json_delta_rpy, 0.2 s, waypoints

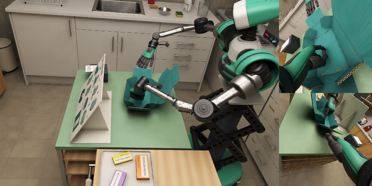R 512 -320 835, 2 8 -100, 40 91 8, 30, tips 55 104 74, 27 144 97, 5 154 101, -18 145 97, -40 123 85. L 556 82 817, -1 8 -100, -18 98 8, 0, tips 33 -78 94, 29 -110 121, 5 -41 64, -10 -37 59, -22 -37 54. Base. Camera 572 1133 1683, -1 -80 -60, -99 -5 9

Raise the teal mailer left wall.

{"right": {"position": {"x": 4.0, "y": -12.9, "z": 42.6}, "rotation": {"roll": -3.4, "pitch": 1.0, "yaw": -7.5}, "thumb": {"thumb_x": 0.0, "thumb_y": -0.1, "thumb_z": 0.1}, "index": {"index_x": 0.1, "index_y": -0.7, "index_z": -0.2}, "middle": {"middle_x": -0.3, "middle_y": -1.1, "middle_z": 0.6}, "ring": {"ring_x": 0.1, "ring_y": 0.0, "ring_z": -0.1}, "little": {"little_x": 0.0, "little_y": -0.4, "little_z": 0.1}}, "left": {"position": {"x": -0.9, "y": 0.7, "z": -4.3}, "rotation": {"roll": 1.1, "pitch": 0.2, "yaw": 0.0}, "thumb": {"thumb_x": 0.0, "thumb_y": 0.1, "thumb_z": 0.0}, "index": {"index_x": -0.1, "index_y": 1.4, "index_z": 0.6}, "middle": {"middle_x": 0.0, "middle_y": 0.0, "middle_z": -0.1}, "ring": {"ring_x": 0.4, "ring_y": -0.4, "ring_z": 0.4}, "little": {"little_x": 0.2, "little_y": 0.0, "little_z": -0.1}}, "base": {"forward": 0.0, "left": -0.2, "turn_left": 0.0}}
